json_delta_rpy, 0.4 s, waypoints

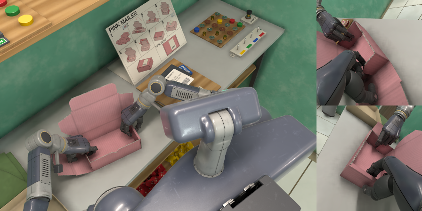R 481 -49 44, 1 7 -100, 11 99 7, 14, tips 15 32 124, 24 61 125, 6 61 125, -10 40 66, -21 39 59. L 498 173 28, 12 -2 -99, 18 98 0, 26, tips 16 -18 107, 16 -75 108, 6 -43 74, -10 -40 66, -22 -39 60. Base. Camera -184 289 1117, 52 -36 -78, -58 -81 -1

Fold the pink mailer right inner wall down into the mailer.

{"right": {"position": {"x": 0.2, "y": -0.4, "z": -14.0}, "rotation": {"roll": -0.9, "pitch": 0.3, "yaw": 0.0}, "grip": 0.06, "thumb": {"thumb_x": 0.1, "thumb_y": -0.6, "thumb_z": 0.1}, "index": {"index_x": 0.0, "index_y": -7.9, "index_z": 0.1}, "middle": {"middle_x": 0.0, "middle_y": -6.7, "middle_z": 0.0}, "ring": {"ring_x": 0.0, "ring_y": 0.0, "ring_z": 0.9}, "little": {"little_x": 0.2, "little_y": 0.1, "little_z": -0.4}}, "left": {"position": {"x": -1.2, "y": 2.0, "z": -9.2}, "rotation": {"roll": 0.9, "pitch": 1.4, "yaw": 0.0}, "thumb": {"thumb_x": -0.4, "thumb_y": 0.2, "thumb_z": -0.1}, "index": {"index_x": -0.3, "index_y": -0.2, "index_z": 0.4}, "middle": {"middle_x": -0.5, "middle_y": -1.1, "middle_z": 2.3}, "ring": {"ring_x": 0.1, "ring_y": -0.1, "ring_z": 0.9}, "little": {"little_x": 0.5, "little_y": 0.0, "little_z": -0.9}}, "base": {"forward": 0.1, "left": -0.1, "turn_left": 0.0}}
